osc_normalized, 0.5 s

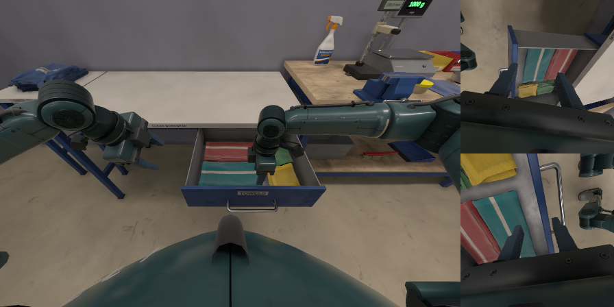R 416 -93 843, 2 1 -100, -100 0 -2, 48. L 409 209 945, 35 -24 -90, 93 -1 37, 64. Base. Head 0 46. Camera 110 0 1256, 70 0 -72, 0 -100 0

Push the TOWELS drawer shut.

[-0.344, -0.136, -0.057, 0.002, -0.101, 0.001, 0.20, 0.000, 0.000, 0.000, 0.000, 0.000, 0.000, -0.15, 0.000, 0.000, 0.000, 0.000, 0.000]
